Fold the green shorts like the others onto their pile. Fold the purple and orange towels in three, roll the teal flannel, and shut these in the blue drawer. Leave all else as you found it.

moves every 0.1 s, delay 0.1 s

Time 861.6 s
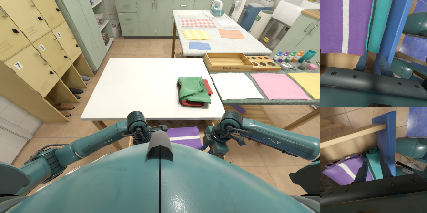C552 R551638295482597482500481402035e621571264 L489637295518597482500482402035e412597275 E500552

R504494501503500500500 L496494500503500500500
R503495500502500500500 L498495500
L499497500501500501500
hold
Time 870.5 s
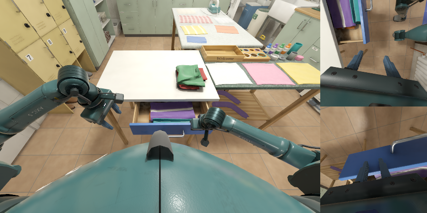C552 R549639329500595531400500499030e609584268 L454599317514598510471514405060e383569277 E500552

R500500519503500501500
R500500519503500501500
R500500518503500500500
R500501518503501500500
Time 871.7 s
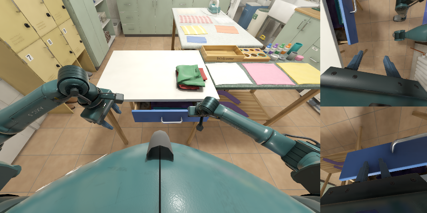C552 R549640351499591543400500499030e602585276 L454599317514598510471514405060e383569277 E500552

R499500518504500500500
R500500517
R500500515503500500500
R500500512
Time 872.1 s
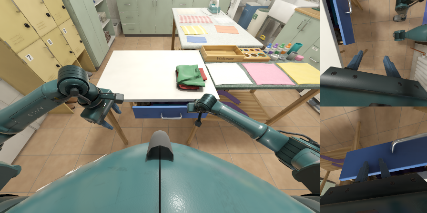C552 R548640358499589546400500499030e600586279 L454599317514598510471514405060e383569277 E500552

R500500508502500500500
R500500505
hold
hold
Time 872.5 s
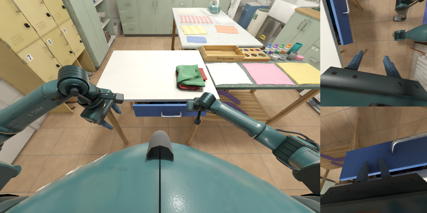C552 R548640361499588548400500499030e599586280 L454599317514598510471514405060e383569277 E500552

hold
R500500501
R500500502
R500500504
R500500504
R500500504
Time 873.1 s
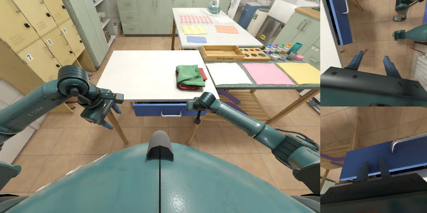C552 R548640362499588548400500499030e598586281 L454599317514598510471514405060e383569277 E500552

R500500503
R500500504
R500500504
R500500504
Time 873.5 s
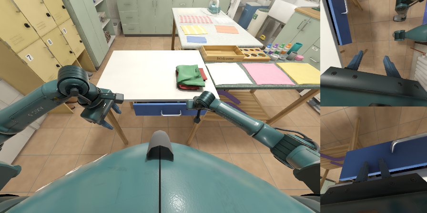C552 R548640363499588548400500499030e597586281 L454599317514598510471514405060e383569277 E500552

R500500503
R500500503
R500500503
R500500504
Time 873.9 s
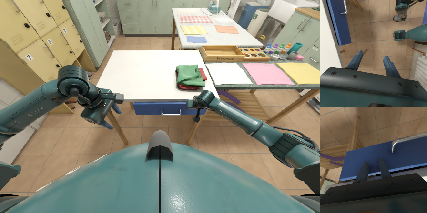C552 R548640364499588548400500499030e597586282 L454599317514598510471514405060e383569277 E500552

R500500504
R500500504
R500500503
R500500503
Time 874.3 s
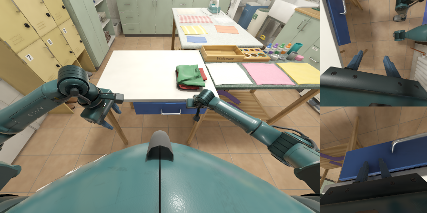C552 R548640366499588548400500499030e596585283 L454599317514598510471514405060e383569277 E500552

R500500504
R500500504501501500500
R500500504
R500500504
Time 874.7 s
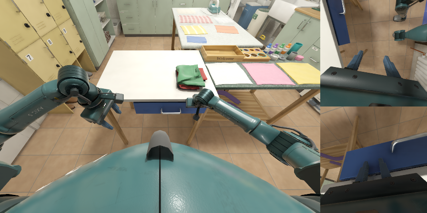C552 R548640367500588548400500500030e595585284 L454599317514598510471514405060e383569277 E500552

R500500504
R500500503
R500500503
R500500504
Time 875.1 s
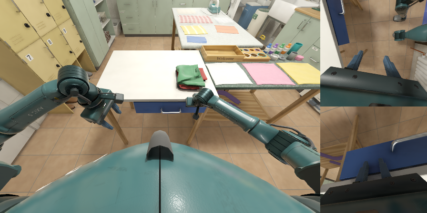C552 R548640368500588548400500500030e595585284 L454599317514598510471514405060e383569277 E500552

R500500504
R500500504
R500500505
R500500500500500500500
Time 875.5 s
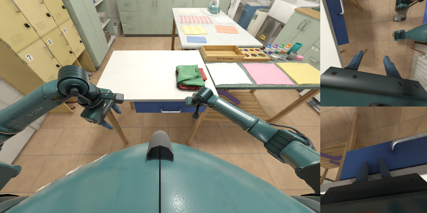C552 R548640369500588548400500500030e594585285 L454599317514598510471514405060e383569278 E500552

hold
hold
hold
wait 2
R500499495500500500540 L500500500500500500540
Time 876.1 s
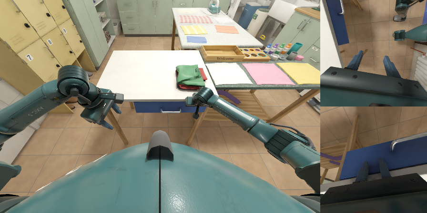C552 R548640369500588548400500499030e594585285 L454599317514598510471514405060e383569277 E500552

R500497489499500500540 L500500500500500500540
R501494482498500500540 L500500500500500500540
R501492477498501500540 L500500500500500500540
R500489474498500500540
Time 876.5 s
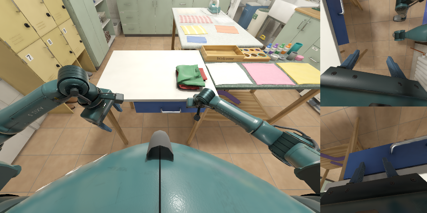C552 R549638364500588547400500500056e597585283 L454599317514598510471514405084e383569277 E500552

R500487472497500500540
R501486471496500500540
R501485472495500500532
R501484473495500500500
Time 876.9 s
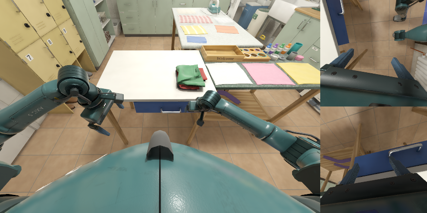C552 R549632352500590543400500500092e602584278 L454599317514598510471514405110e383569277 E500552

R500483473495500500500
R500482473495500500500
R500480474495500500500
R500479475495500500500
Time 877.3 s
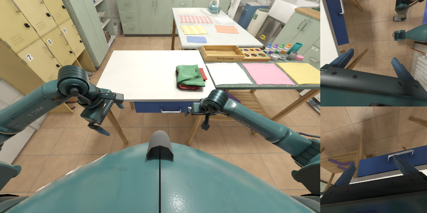C552 R549625341500593537400500500110e607581276 L454599317514598510471514405110e383569277 E500552

R500478475495500499500
R500477476495500499500
R500477477495500500500
R500478479496500500500
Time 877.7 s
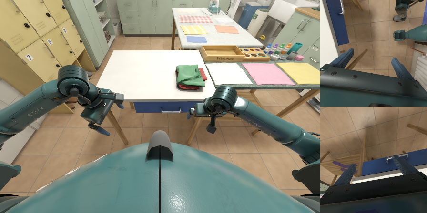C552 R549616330500595531400500500110e610579275 L454599317514598510471514405110e383569277 E500552

R500479482496500500500
R500483486
R500488490497500500500
R500494495
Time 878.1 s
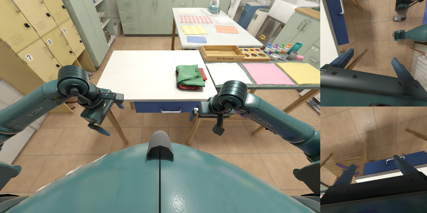C552 R549608323500596527400500500110e611576275 L454599317514598510471514405110e383569277 E500552

R500498499
R500500500
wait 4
R500500499
hold
hold
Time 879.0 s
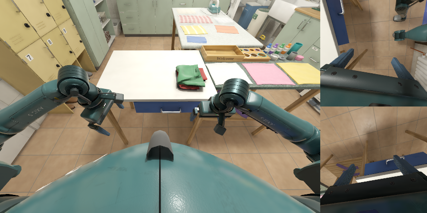C552 R549607322500597525400500500110e611576276 L454599317514598510471514405110e383569277 E500552

hold
hold
hold
hold
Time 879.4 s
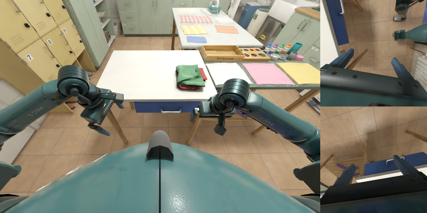C552 R549607322500597525400500500110e611576276 L454599317514598510471514405110e383569277 E500552

hold
hold
hold
hold
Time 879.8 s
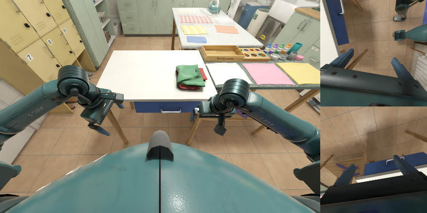C552 R549607322500597525400500500110e611576276 L454599317514598510471514405110e383569277 E500552

done
